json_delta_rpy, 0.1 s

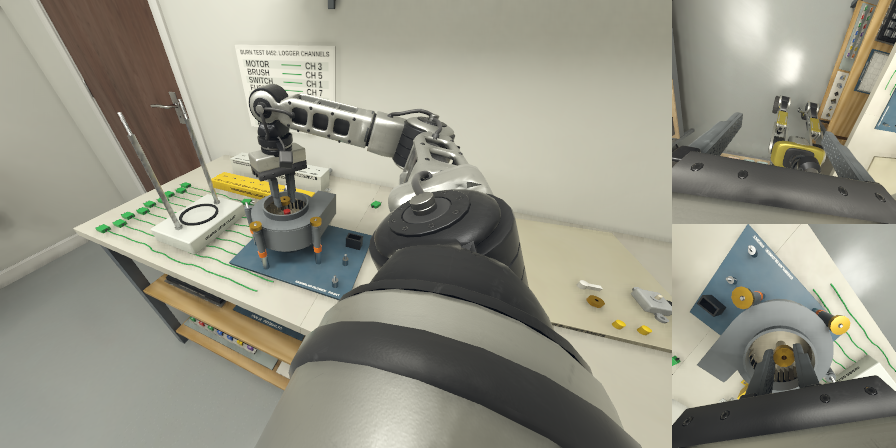R 388 -477 185, 0 0 -100, 50 87 0, 26. L 300 164 442, 0 0 -100, 0 -100 0, 110. Base. Head -66 38. Camera 76 -79 492, 32 -72 -62, -91 -41 0

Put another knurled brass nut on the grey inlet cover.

{"right": {"grip": 0.00}, "base": {"forward": 22.0, "left": 0.0, "turn_left": 0.0}}
